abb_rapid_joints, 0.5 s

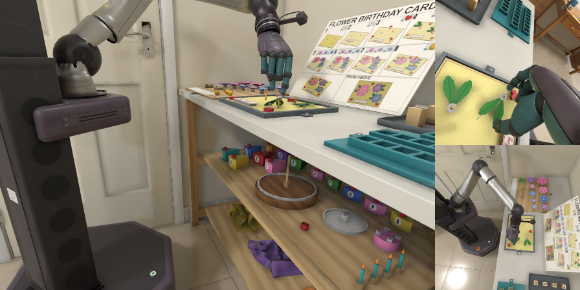R joints 17 48 -60 84 8 59 73, 288 -486 842, 4 3 -100, -77 -64 -6, 39, tips 15 10 124, 15 84 125, 7 44 75, -10 40 66, -22 39 60. Torso joints 505. Base. Camera -352 -697 901, 81 50 -31, 52 -85 0
MoveAbsJ [17.4,47.5,-60.3,83.5,8.3,58.7,72.7], vmax, fine, tool0;
g_MoveTo 38.8;
Set_thumb [14.8,10.0,124.3];
Set_index [14.9,83.8,125.5];
Set_middle [6.5,43.8,74.7];
Set_ring [-9.6,40.5,65.7];
Set_little [-21.7,39.0,59.8];
Set_torso [504.5];
Set_base [0.0,0.0,0.0];

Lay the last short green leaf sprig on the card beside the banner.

MoveAbsJ [17.9,45.1,-58.2,83.7,4.4,56.5,61.9], vmax, fine, tool0;
g_MoveTo 38.5;
Set_thumb [14.9,10.6,124.3];
Set_index [15.0,84.1,124.8];
Set_ring [-9.7,40.5,65.8];
Set_little [-21.5,39.0,59.9];
Set_base [-0.2,0.2,0.0];
